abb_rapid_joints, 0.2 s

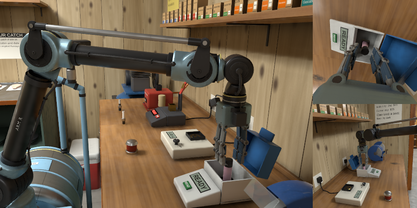R joints -70 24 94 -1 89 70, 522 699 981, 0 0 -100, 0 100 0, 44. Camera 1171 338 1325, -94 20 -26, 21 98 1
MoveAbsJ [-69.6,24.2,94.5,-0.8,89.4,69.6], vmax, fine, tool0;
g_MoveTo 44.5;

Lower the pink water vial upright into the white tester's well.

MoveAbsJ [-69.2,22.3,89.9,-0.7,89.4,69.2], vmax, fine, tool0;
g_MoveTo 53.4;
